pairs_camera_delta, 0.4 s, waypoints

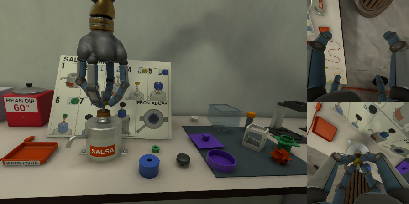R -145 -7 450, -7 96 28, 99 10 -7, 26, tips 0 -22 178, 23 -1 178, 0 24 178, -23 0 178. L -342 -67 63, -8 93 36, 79 28 -55, 195, tips 0 110 179, 110 0 179, 0 -110 179, -110 0 179. Base. Camera 1062, 7 -96 -28

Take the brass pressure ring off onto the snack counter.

R: position x=+3 y=-44 z=-14 rotation rx=-1.3 ry=+16.1 rz=+4.5 grip=-14 thumb thumb_x=+0 thumb_y=+12 thumb_z=-6 index index_x=-16 index_y=+1 index_z=-8 middle middle_x=-1 middle_y=-18 middle_z=-9 ring ring_x=+16 ring_y=+0 ring_z=-9 | L: position x=+0 y=+0 z=+0 | base forward=+0 left=+0 turn_left=+0.0
